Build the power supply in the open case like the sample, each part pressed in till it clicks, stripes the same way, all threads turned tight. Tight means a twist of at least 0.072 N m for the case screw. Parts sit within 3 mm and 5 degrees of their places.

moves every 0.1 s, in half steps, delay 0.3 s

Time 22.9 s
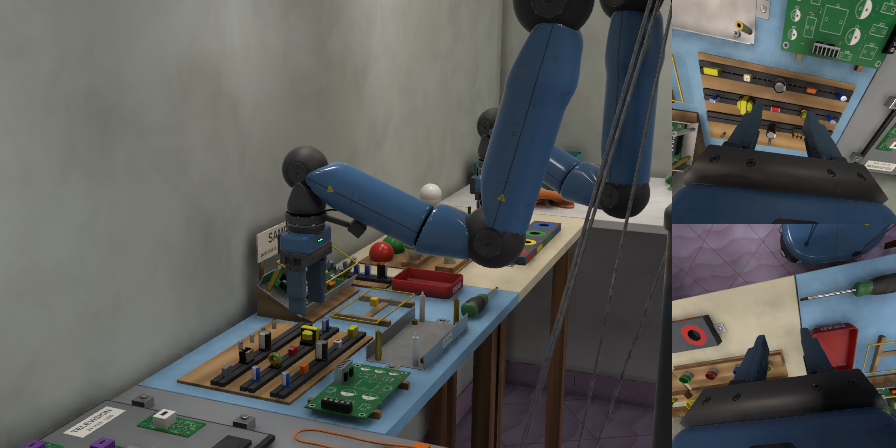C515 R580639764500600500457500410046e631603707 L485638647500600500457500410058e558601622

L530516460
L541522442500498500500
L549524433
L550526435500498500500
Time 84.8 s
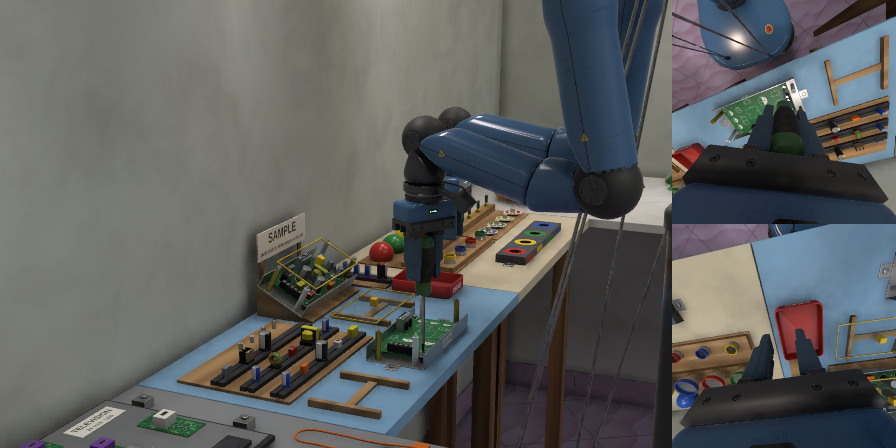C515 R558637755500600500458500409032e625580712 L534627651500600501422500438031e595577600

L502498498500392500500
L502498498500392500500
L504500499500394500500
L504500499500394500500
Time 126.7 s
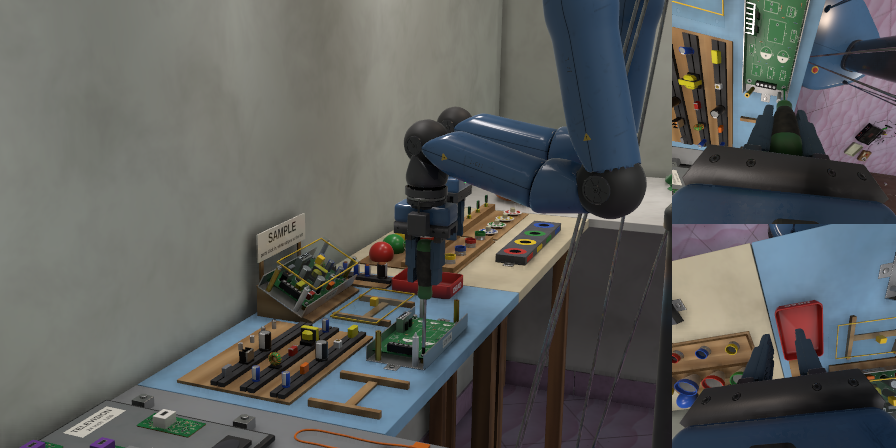C515 R558637755500600500458500409032e625580712 L535628650500600500588500453030e596577599

hold
L500502500500540500500
L500502500500572500500
L500502500500552500500
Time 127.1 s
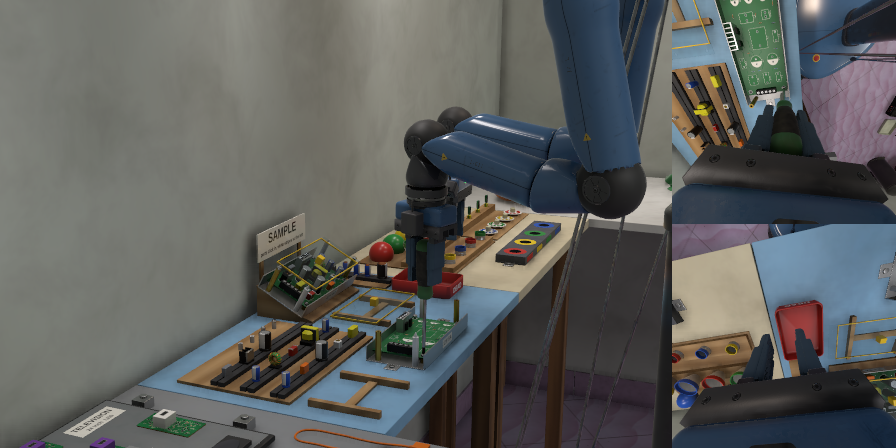C515 R558637755500600500458500409032e625580712 L535628650500600500573500431030e595577599

L498502500500520498500
hold
hold
L500502502500538500500
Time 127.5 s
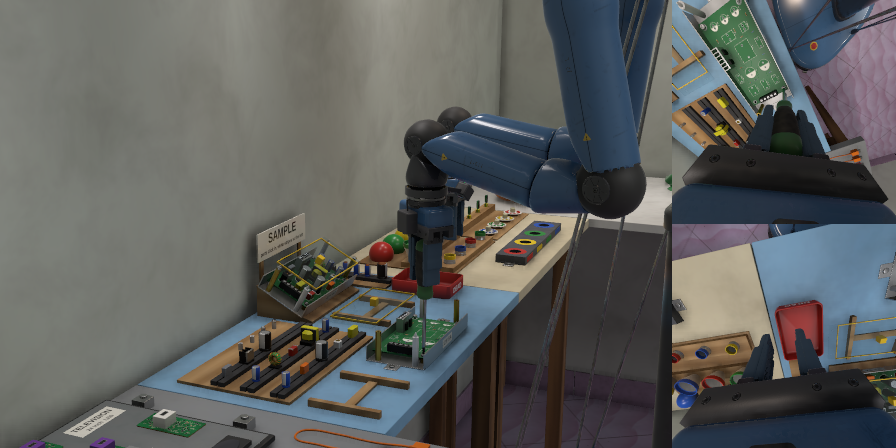C515 R558637755500600500458500409032e625580712 L534628650500600500545500411030e595577599

L502502502500572502500
L500502498502552500500
L500502498502518500500
L500502500500504500500
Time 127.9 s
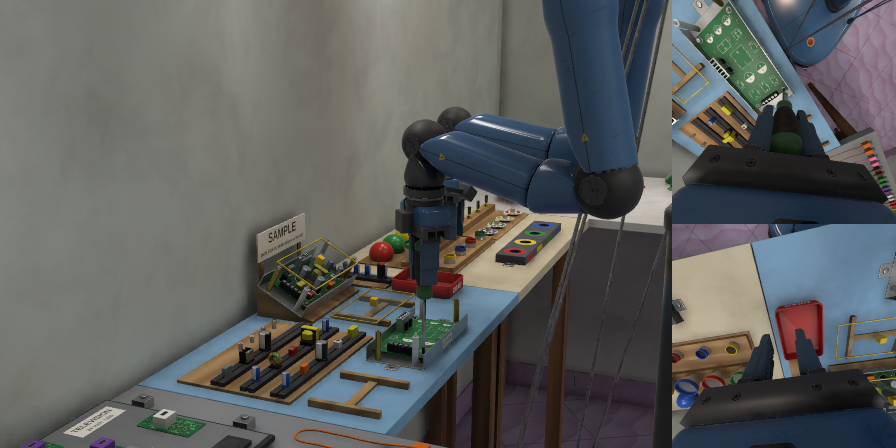C515 R558637755500600500458500409032e625580712 L534629651500600500526499403030e595577600

hold
L500502500500508500500
L500502500500540500500
L500502502500566500500
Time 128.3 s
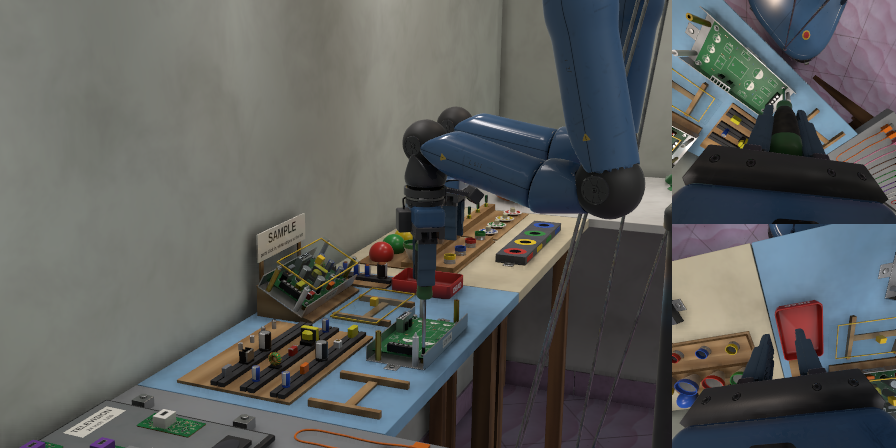C515 R558637755500600500458500409032e625580712 L534629651500600500511500401030e595577599

L500502502500548500500
L500502500500518500500
hold
L500502498502502500500
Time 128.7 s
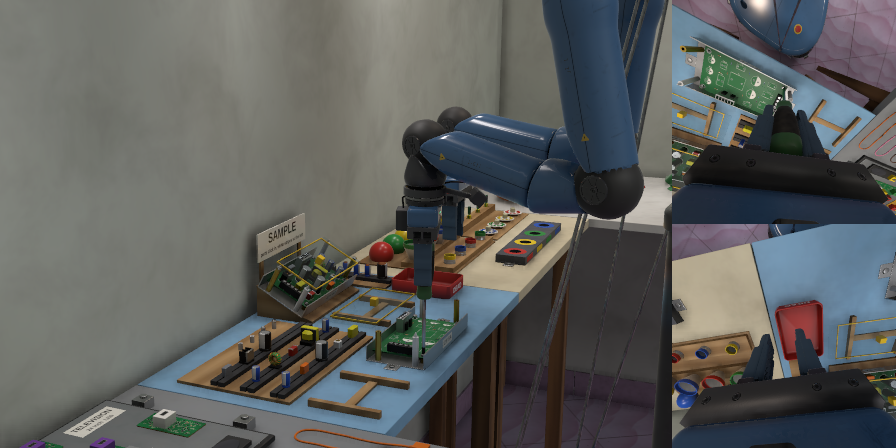C515 R558637755500600500458500409032e625580712 L534629651500600500480500402030e595577600

hold
hold
L500502500500540500500
L500502502500572500500
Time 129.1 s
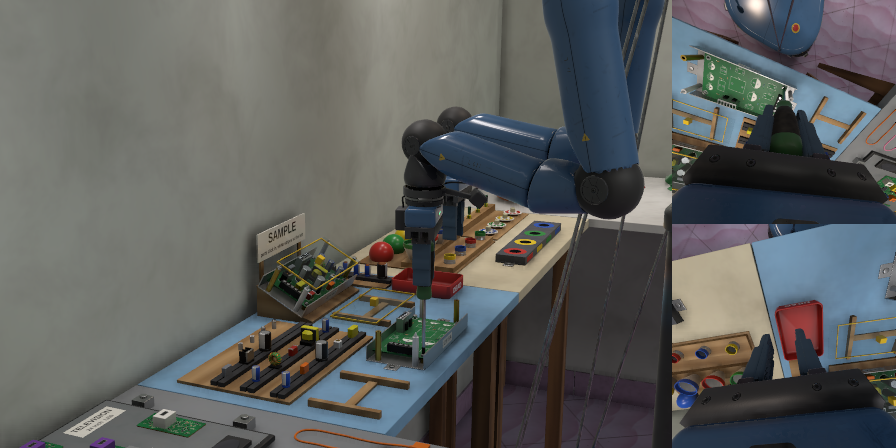C515 R558637755500600500458500409032e625580712 L534629651501600500476501403030e595577600

L500502502500552500500
L500502500
hold
hold
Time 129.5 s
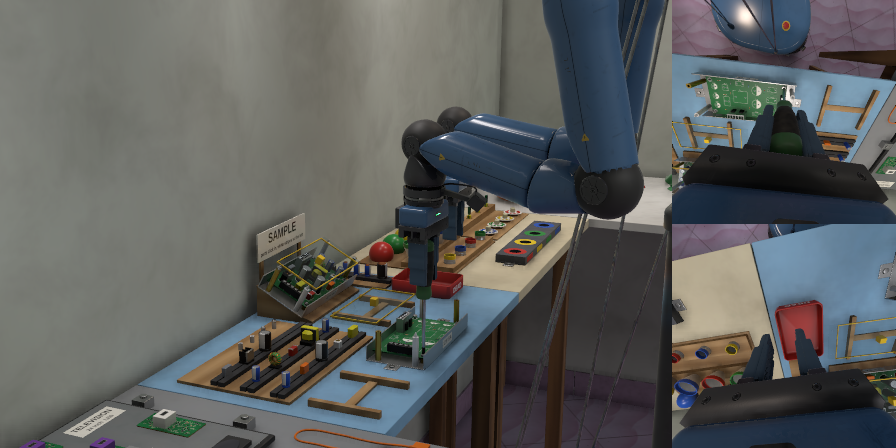C515 R558637755500600500458500409032e625580712 L534629651501600500447500415030e595577600

L502502500500530502500
L502502502500554502500
L500502500500540500500
hold
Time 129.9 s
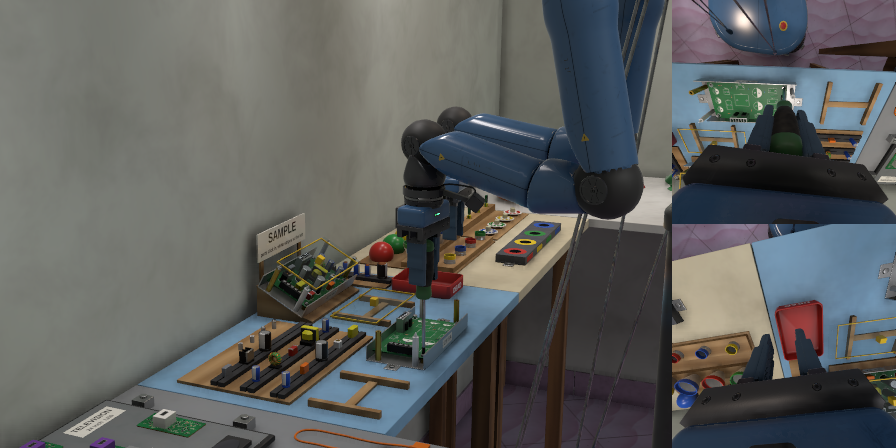C515 R558637755500600500458500409032e625580712 L534629651501600500442500419030e595577600

L500502500
hold
L500502500500506500500
L500502500500530500500
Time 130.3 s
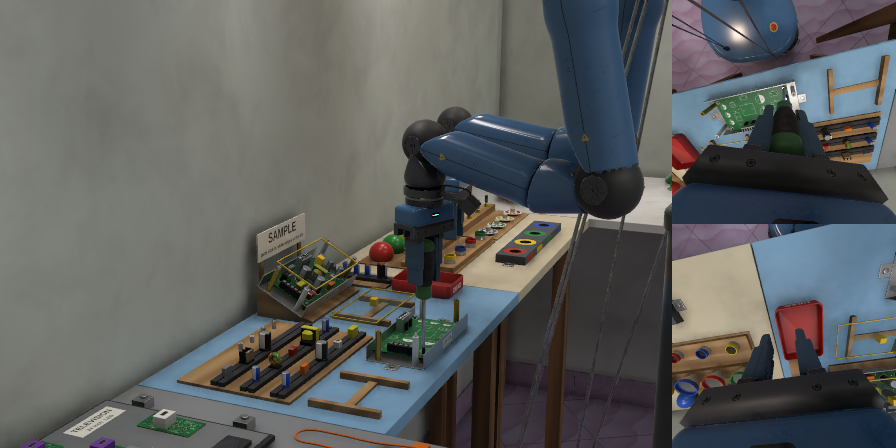C515 R558637755500600500458500409032e625580712 L534629651500600500425500434030e595577600

L500502502500550500500
L500502502500538500500
hold
hold
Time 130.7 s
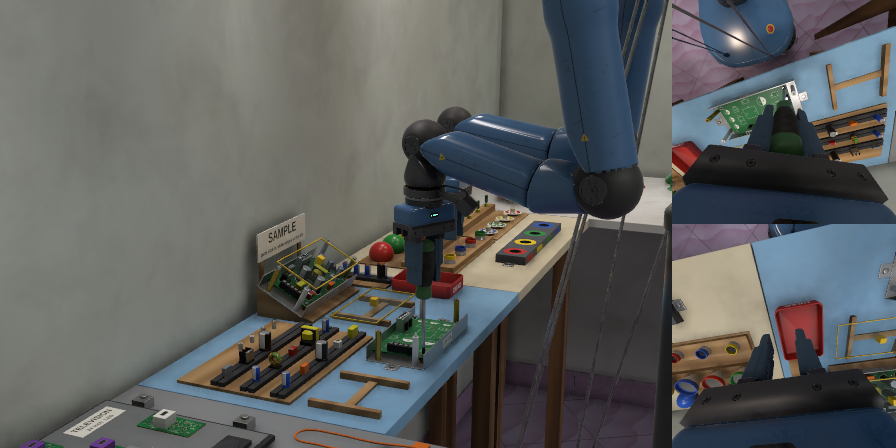C515 R558637755500600500458500409032e625580712 L534629651500600500416500446030e595577600

L500502498502530500500
L500502498502554500500
L500502502500540500500
hold
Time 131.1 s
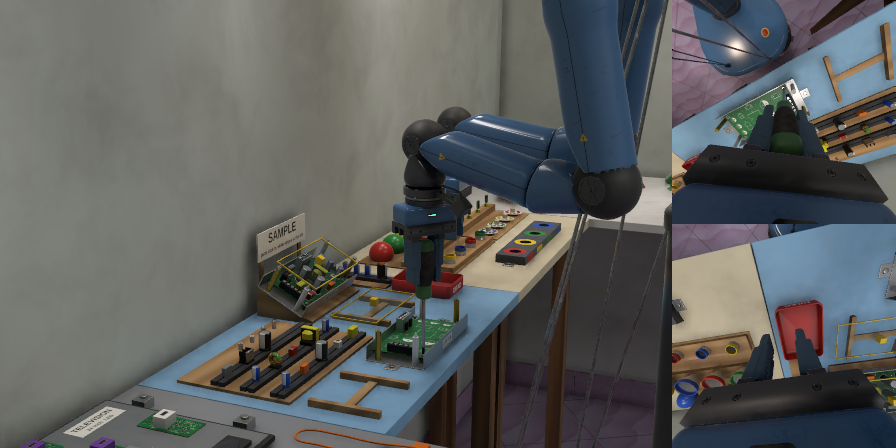C515 R558637755500600500458500409032e625580712 L534629651500600500409500458030e594577600

hold
hold
L504502497502530502500
L504502497502554502500
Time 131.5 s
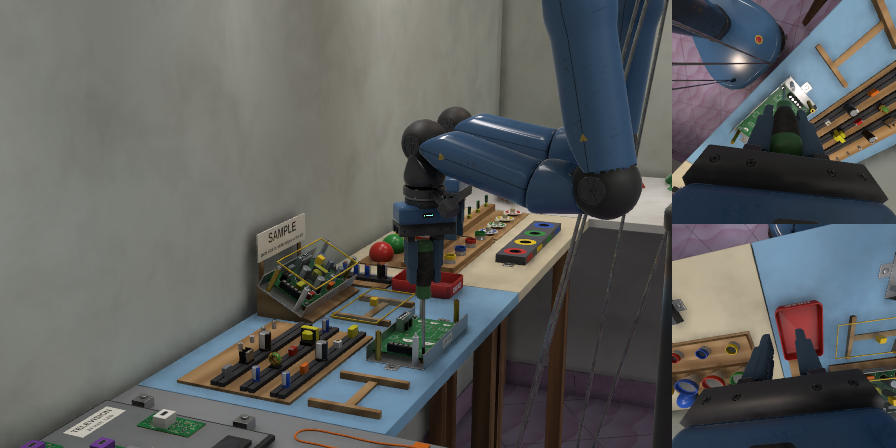C515 R558637755500600500458500409032e625580712 L534629651501600500402501480030e594577600

L500502500500538500500
L498502500500514498500
hold
hold
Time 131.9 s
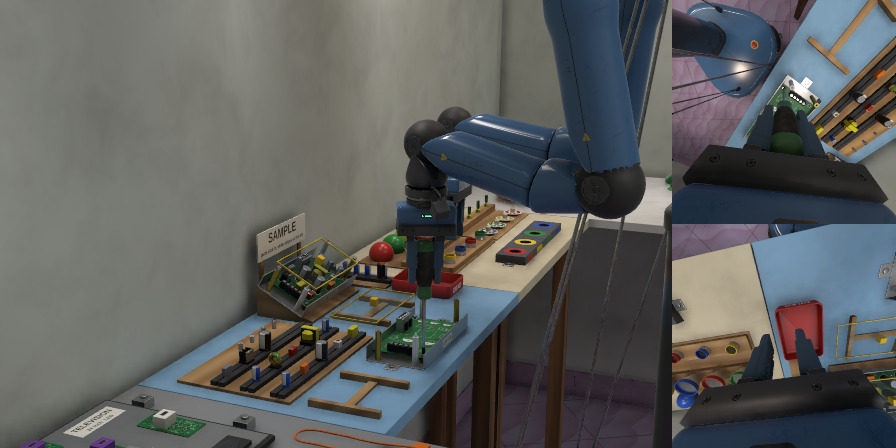C515 R558637755500600500458500409032e625580712 L534629651500600501400500504030e595577599

L500502500500530500500
L504502499500554502500
L504502499500538502500
L500502500500514500500
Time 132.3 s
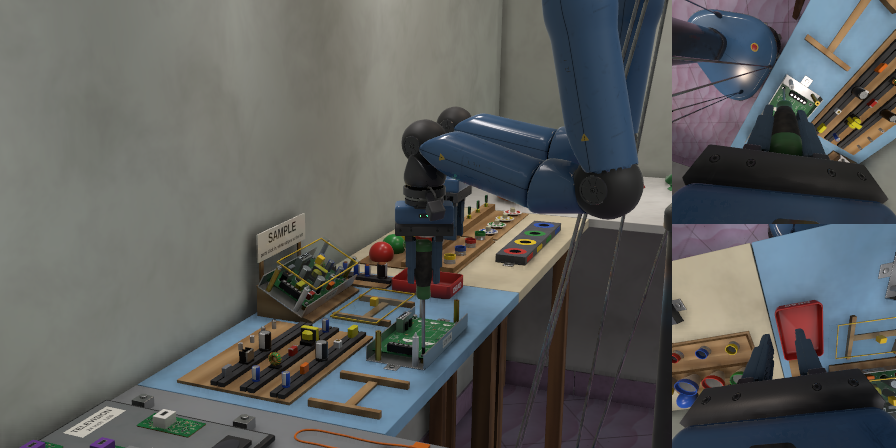C515 R558637755500600500458500409032e625580712 L534629651501600500400501510030e595577600

hold
hold
L500502500500530500500
L502502500500554500500
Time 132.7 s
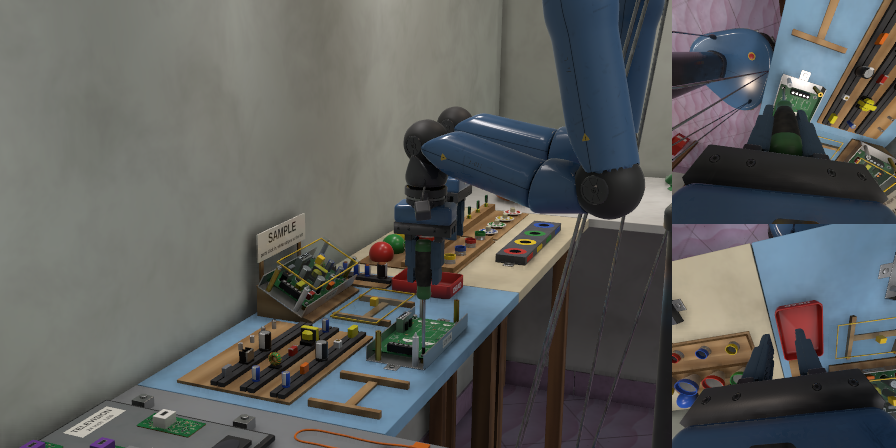C515 R558637755500600500458500409032e625580712 L534629651500600500405500532030e595577599

L500502500500538500500
L500502500500514500500
hold
hold
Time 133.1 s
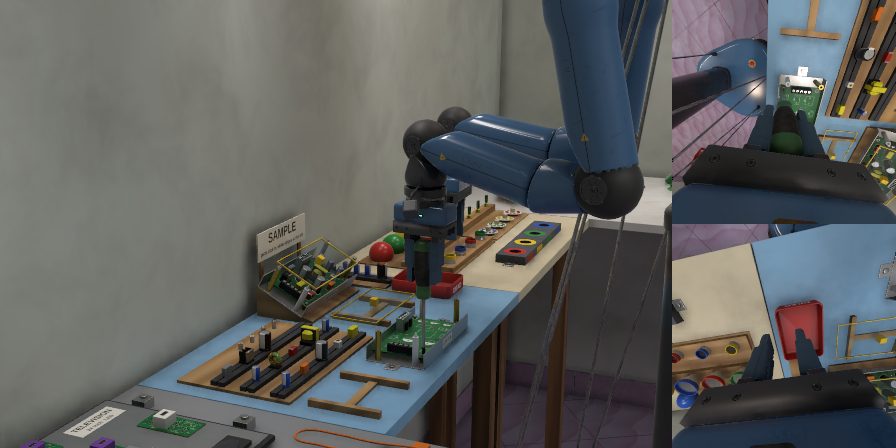C515 R558637755500600500458500409032e625580712 L534629651500600500415500553030e595577599

L500502500500530500500
L502502502500554500500
L500502502500538500500
L500502498502514500500
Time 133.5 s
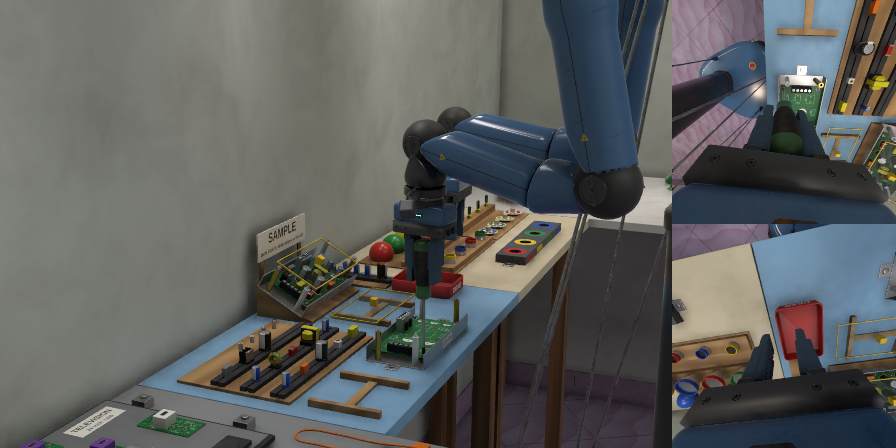C515 R558637755500600500458500409032e625580712 L534629651500600500419500558030e595577600

hold
hold
L500502500500514500500
L500502500500524500500
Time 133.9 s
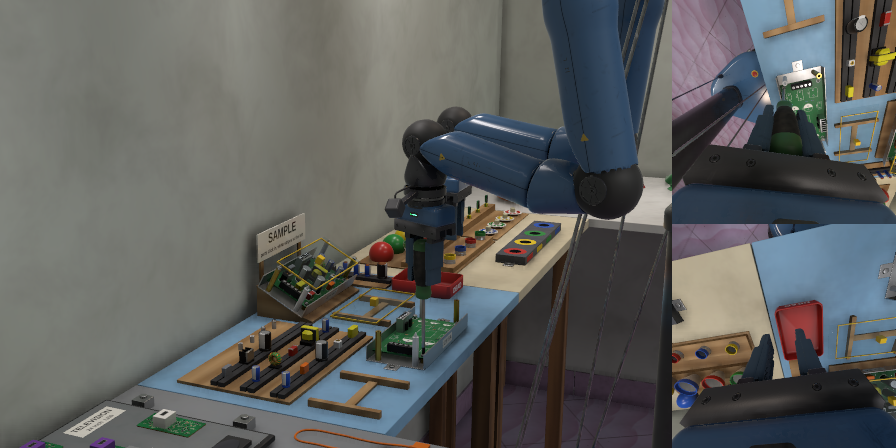C515 R558637755500600500458500409032e625580712 L534629651501600500433500575030e595577600

L500502500500516500500
hold
hold
L502498500500498502500
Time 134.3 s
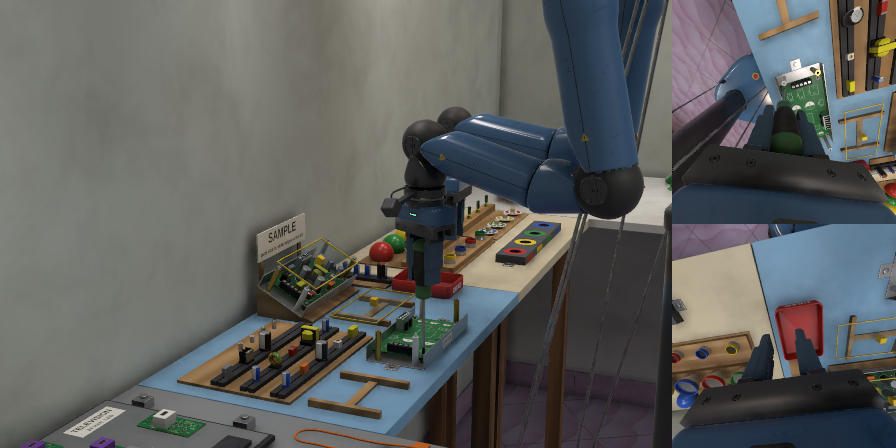C515 R558637755500600500458500409032e625580712 L534629651501600500441500581031e595577600

L502492500500492502500
L500484500500488500500
L498482500500484498500
L500488502500462500500
L500496500500438500500
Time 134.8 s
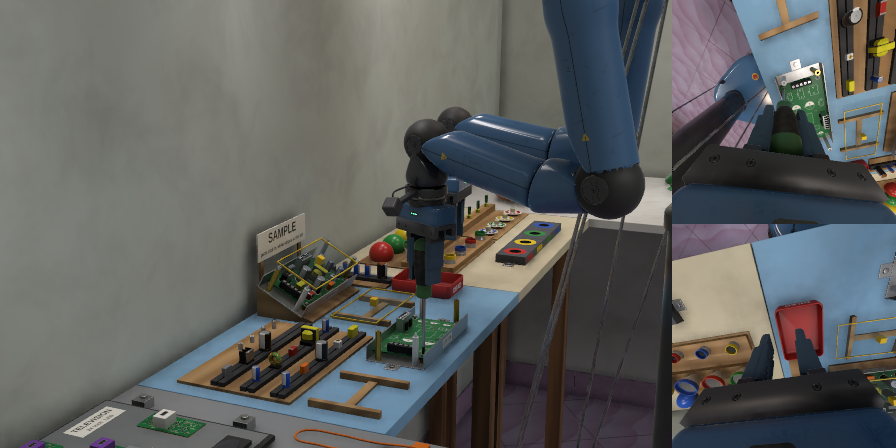C515 R558637755500600500458500409032e625580712 L535628651500600500439500579030e595577599

L500500498500428500500
L500500500500426500500
L502500500500426500500
L500498500500432500500
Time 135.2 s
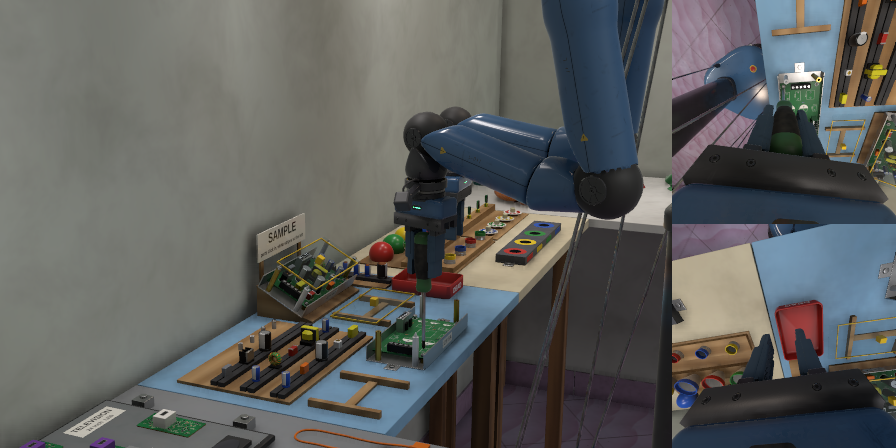C515 R558637755500600500458500409032e625580712 L534626651500600500419500558030e595577599

L500498500500458500500
hold
hold
L500496500500496500500
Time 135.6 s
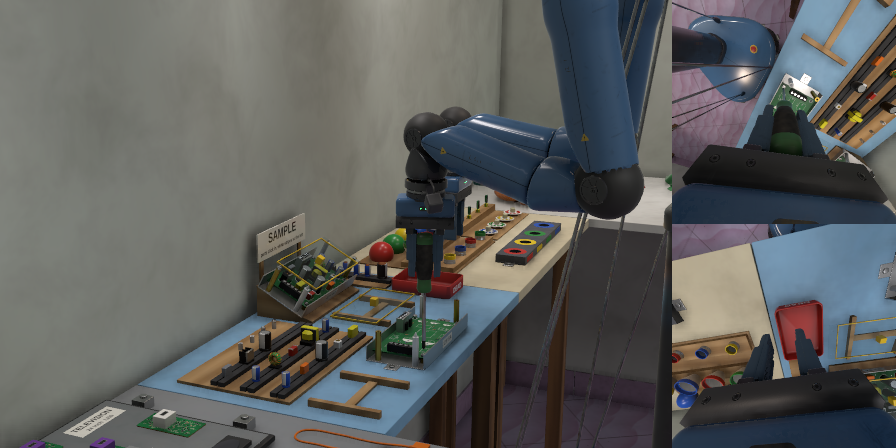C515 R558637755500600500458500409032e625580712 L534626651500600500400500506030e595577599

L500490500500490500500
L500480500500482500500
L500472500500476500500
L498470498500476498500
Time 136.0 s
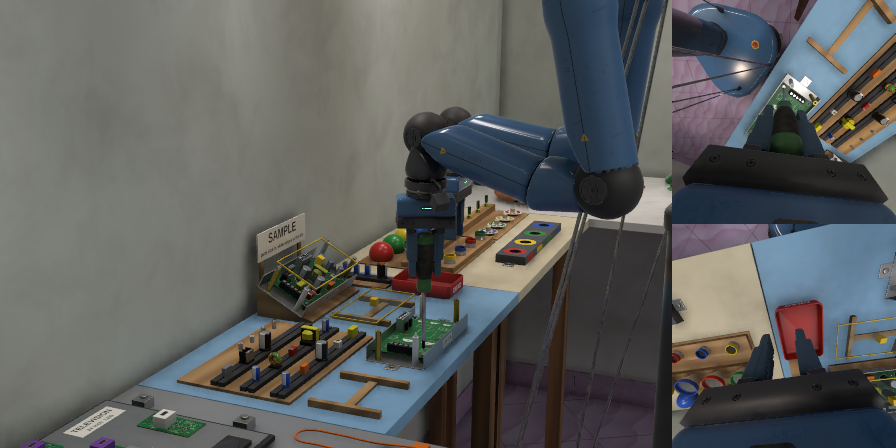C515 R558637755500600500458500409032e625580712 L534625651500600500400500499030e595577599

L500474500500478500500
L500482500500482500500
L500488500500490500500
L499492506500492500500
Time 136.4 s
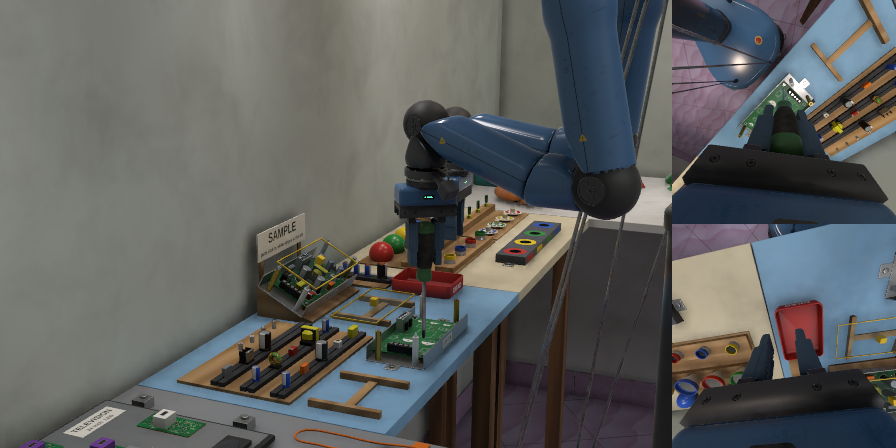C515 R558637755500600500458500409032e625580712 L534620651500600500401500483030e594577600

L500496510500492500500
L501500516500490500500
L500500524500484500500
L499500539500476500500
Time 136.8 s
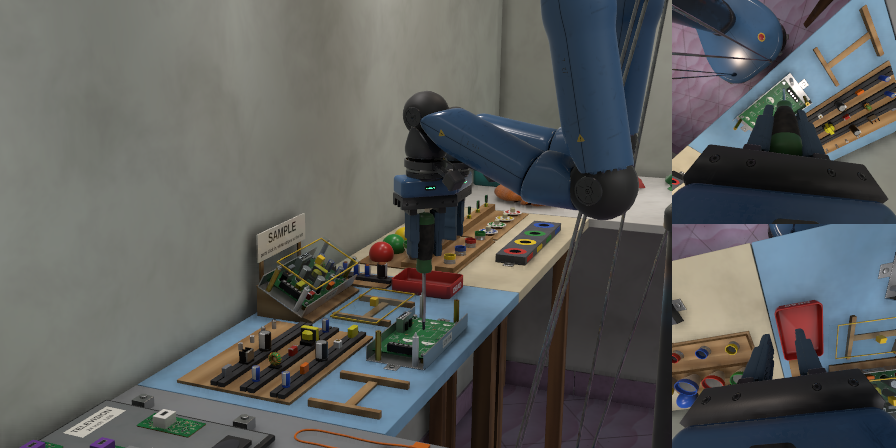C515 R558637755500600500458500409032e625580712 L534617651500600500404500473030e593577601

L497500551500470500500
L497500555500468500500
L498500557500466500500
L495500556502466500500
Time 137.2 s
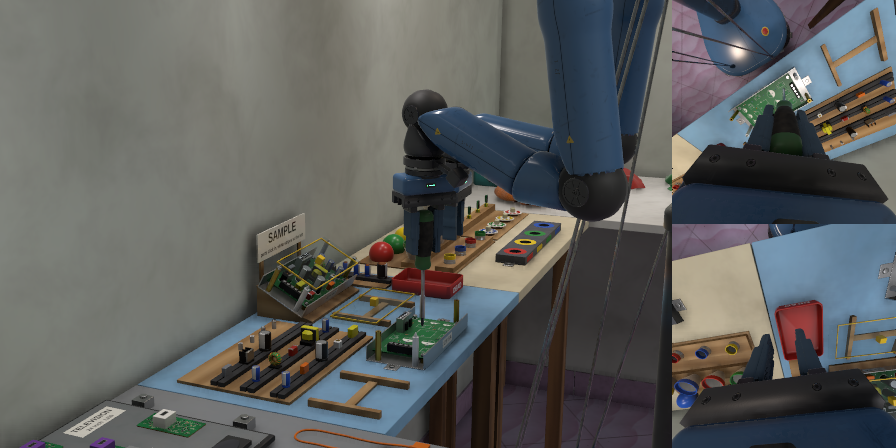C515 R558637755500600500458500409032e625580712 L534617657500600500408500461030e589578603

L495498556502466500500
L498498559500464500500
L498500559500464500500
L495500556502466500500
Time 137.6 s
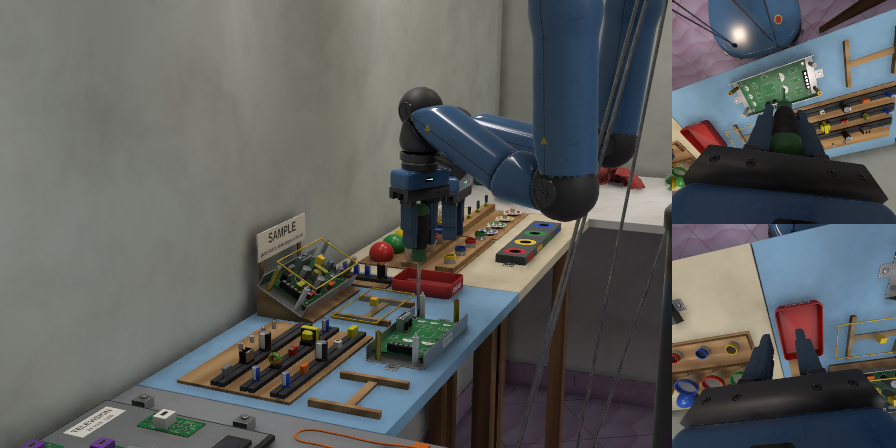C515 R558637755500600500458500409032e625580712 L533617670500600500421500438030e581580609

L495500556502466500500
L498500557500466500500
L498500557500466500500
L497498551502468500500
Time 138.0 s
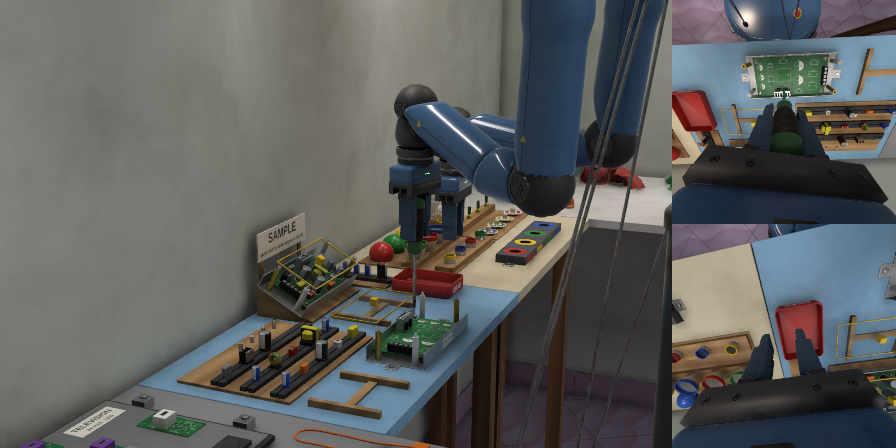C515 R558637755500600500458500409032e625580712 L532618683500600500441500419030e574580618

L498498545502472500500
L498500535500480500500
L499500520500488500500
hold
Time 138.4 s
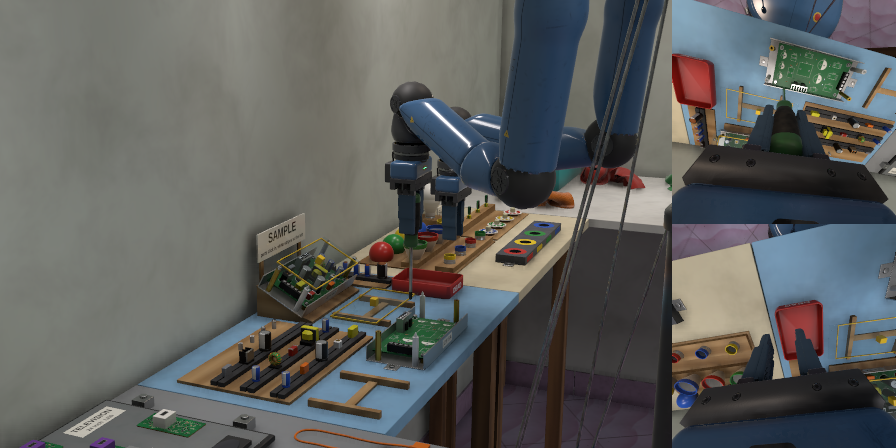C515 R558637755500600500458500409032e625580712 L531618695500600500464500407030e569579628

L500498500500498500500
L500498500
hold
hold
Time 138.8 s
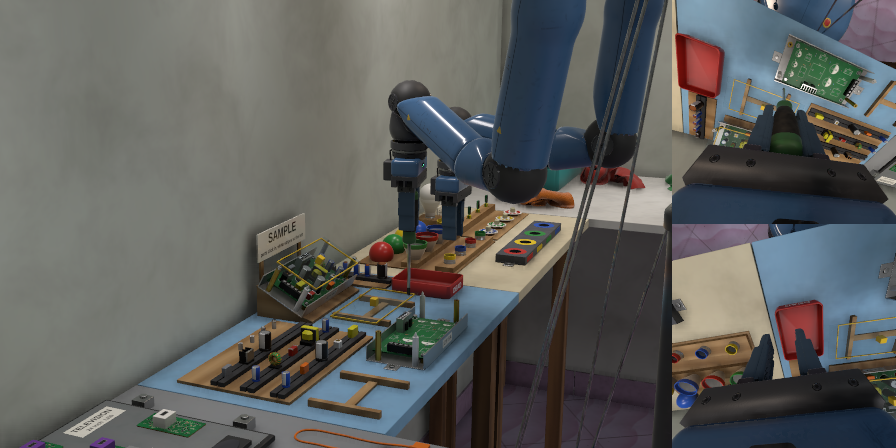C515 R558637755500600500458500409032e625580712 L531618700500600500474500403030e567578632

hold
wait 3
L507506495
L513514492
L513522492
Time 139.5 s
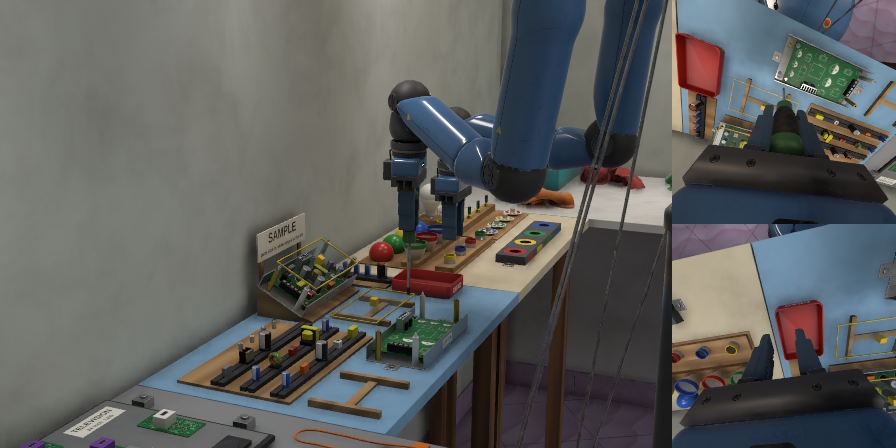C515 R558637755500600500458500409032e625580712 L531618700500600500474500403030e567578632

L509528494
L506532497
L502532498
L500522500
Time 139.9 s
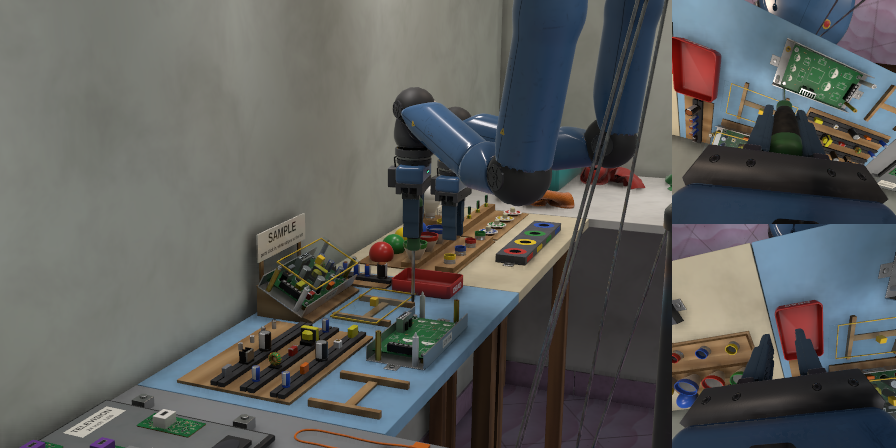C515 R558637755500600500458500409032e625580712 L533622699500600500474500403030e569579630

L500512500
L500504500
hold
hold
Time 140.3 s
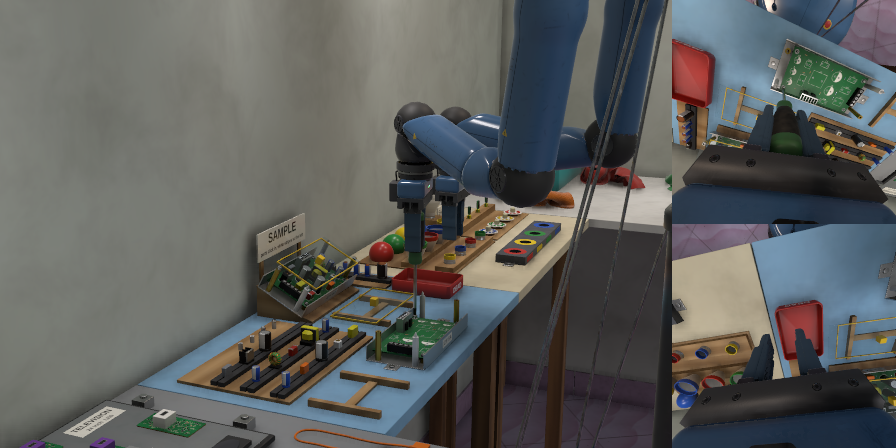C515 R558637755500600500458500409032e625580712 L534628699501600500474500403030e570579628

hold
hold
L498504500500508500500
L498504500500542500500
L502504500500580502500
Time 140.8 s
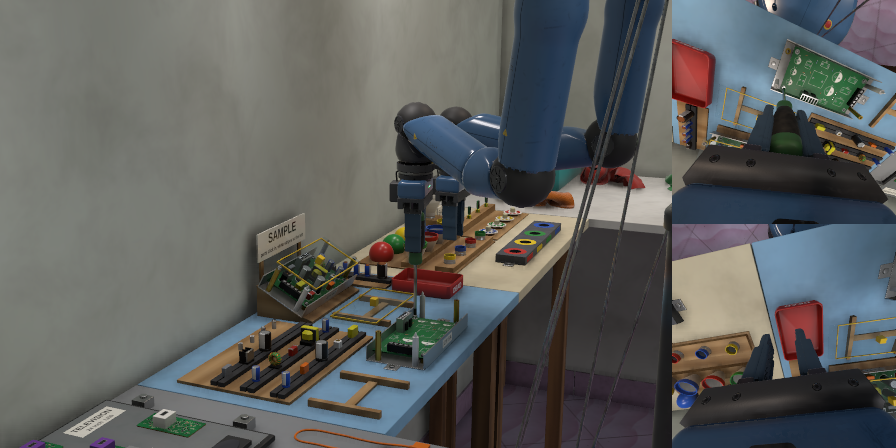C515 R558637755500600500458500409032e625580712 L534628699500600500474500403030e570579628

L502504500500598502500
L500506500500600500500
L500504500500600500500
L500502500500602500500
